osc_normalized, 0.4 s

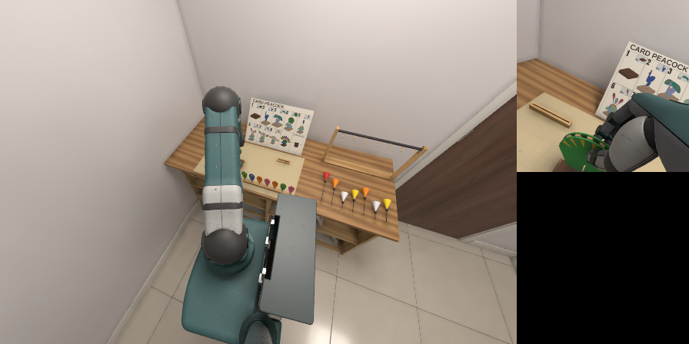R 247 -590 950, 35 -8 -93, -18 -98 1, 4, tips 15 34 124, 22 53 125, 4 53 125. Base. Head -78 54. Camera -45 102 1717, 12 -57 -81, -98 -21 0

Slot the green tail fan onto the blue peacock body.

[-0.001, 0.002, -0.159, 0.000, 0.000, 0.000, 1.00, 0.000, 0.000, 0.000, 0.000, 0.000, 0.000, 0.000, 0.000, 0.000, 0.000, 0.000, 0.000, 0.000, 0.000]
